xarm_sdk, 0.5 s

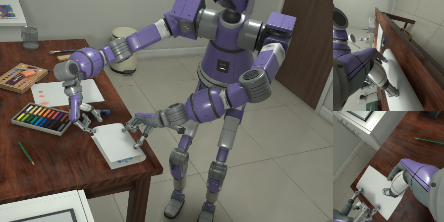R 558 -329 100, -34 74 -58, 75 -16 -64, 17, tips 15 25 124, 15 69 126, 6 44 75, -10 40 66. L 492 -217 44, 53 -46 -71, 65 76 -1, 67, tips 16 9 122, 15 -102 125, 6 -44 74, -10 -40 66. Camera 1600 241 941, -81 -24 -53, -36 92 13
right.set_servo_cartesian([558.3, -329.5, 100.1, -132.0, -30.3, 49.1])
right.set_gripper_position(149)
right.move_thumb(14.5, 24.8, 124.1)
right.move_index(15.4, 69.2, 125.5)
right.move_middle(5.7, 44.0, 74.8)
right.move_ring(-10.0, 40.0, 66.4)
left.set_servo_cartesian([492.1, -217.1, 43.7, -179.4, 44.7, 140.0])
left.set_gripper_position(590)
left.move_thumb(15.6, 8.8, 122.4)
left.move_index(15.5, -102.1, 124.7)
left.move_middle(5.9, -43.7, 74.3)
left.move_ring(-9.7, -39.7, 66.4)

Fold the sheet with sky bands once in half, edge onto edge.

right.set_servo_cartesian([558.9, -312.7, 96.7, -150.3, -29.4, 72.9])
right.set_gripper_position(146)
right.move_thumb(14.7, 24.6, 124.1)
right.move_index(15.3, 69.0, 125.5)
right.move_middle(5.6, 43.8, 74.5)
right.move_ring(-10.1, 40.4, 66.0)
left.set_servo_cartesian([492.1, -217.2, 43.5, -179.4, 44.7, 139.9])
left.set_gripper_position(562)
left.move_thumb(15.7, 8.2, 122.6)
left.move_index(15.5, -96.9, 125.7)
left.move_middle(5.9, -43.1, 74.6)
left.move_ring(-9.7, -39.7, 66.3)
